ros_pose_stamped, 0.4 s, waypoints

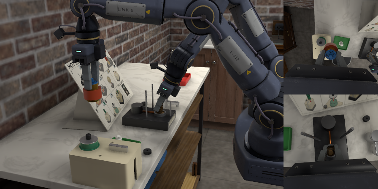R 479 -6 74, 43 -1 -90, 0 -100 1, 23. L 577 334 271, 0 0 -100, 0 -100 0, 35. Base. Camera 132 1123 555, 32 -88 -34, -94 -34 -3
right_pose: {position: {x: 0.4789, y: -0.0058, z: 0.0740}, orientation: {x: 0.976, y: -0.001, z: 0.218, w: 0.004}}
right_gripper: {position: 0.0228}
left_pose: {position: {x: 0.5772, y: 0.3341, z: 0.2713}, orientation: {x: 1.000, y: 0.000, z: 0.000, w: 0.001}}
left_gripper: {position: 0.0352}
base: {forward: 0.0000, left: 0.0000, turn_left: 0.000}

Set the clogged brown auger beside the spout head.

right_pose: {position: {x: 0.4795, y: -0.0374, z: 0.1040}, orientation: {x: 0.977, y: -0.001, z: 0.215, w: 0.002}}
right_gripper: {position: 0.0014}
left_pose: {position: {x: 0.5770, y: 0.3339, z: 0.2731}, orientation: {x: 1.000, y: 0.000, z: 0.001, w: 0.001}}
left_gripper: {position: 0.0004}
base: {forward: 0.0001, left: 0.0000, turn_left: 0.001}
